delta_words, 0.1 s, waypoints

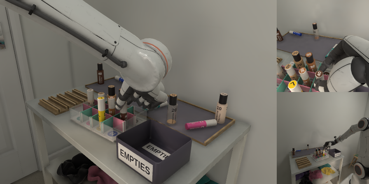R -39 301 640, -49 77 40, 63 -1 78, 11, tips 22 45 176, 22 89 178, 9 64 89, -14 61 80, -31 59 72. Base. Camera 1200, 0 38 92, 100 -1 0

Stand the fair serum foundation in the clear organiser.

R right 2 up 14 cw 1 open 15t500489500i499510500m500499507r500499506l500498504 B500500500
